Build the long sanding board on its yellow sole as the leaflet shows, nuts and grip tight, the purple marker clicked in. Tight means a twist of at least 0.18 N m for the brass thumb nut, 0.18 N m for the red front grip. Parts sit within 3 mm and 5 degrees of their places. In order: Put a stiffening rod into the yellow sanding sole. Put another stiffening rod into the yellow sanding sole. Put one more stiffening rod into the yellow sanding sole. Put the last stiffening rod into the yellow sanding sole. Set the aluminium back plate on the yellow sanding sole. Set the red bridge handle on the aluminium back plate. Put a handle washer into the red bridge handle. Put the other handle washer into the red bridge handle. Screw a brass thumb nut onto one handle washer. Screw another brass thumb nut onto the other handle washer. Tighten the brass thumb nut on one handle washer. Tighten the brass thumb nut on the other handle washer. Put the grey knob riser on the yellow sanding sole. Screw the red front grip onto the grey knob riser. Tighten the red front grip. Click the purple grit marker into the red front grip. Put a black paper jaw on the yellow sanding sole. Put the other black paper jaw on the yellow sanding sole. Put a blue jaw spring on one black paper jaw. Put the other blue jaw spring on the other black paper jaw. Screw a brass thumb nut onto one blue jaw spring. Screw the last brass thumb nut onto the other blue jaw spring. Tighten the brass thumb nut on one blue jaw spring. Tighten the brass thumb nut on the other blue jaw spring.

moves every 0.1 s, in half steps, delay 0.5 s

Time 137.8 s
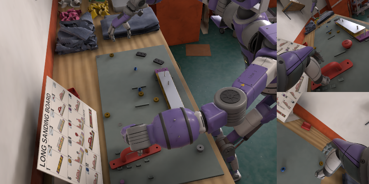C545 R464691548500600501402500480066t515506624i521587625m504588625r487588622e549643598 L483711390500600500537500407054t515488624i521419625m504418625r488419621e559653382

Lt500498500i500502500m500502500r500503500
Li500505500m500505500r500505500
Lr500505500
Lt500495500i500504500m500505500r500505500
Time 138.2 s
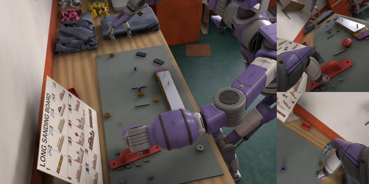C545 R464691548500600500402500480066t515506624i521587625m504588625r487588622e549643598 L483713390500600500537500407045t515482625i521423625m504420625r488420621e559654382

Lt500496500i500504500m500505500r500505500
Lt500495500i500504500m500505500r500505500
Lt500495500i500504500m500505500r500505500
Lt500495500i500504500m500505500r500505500
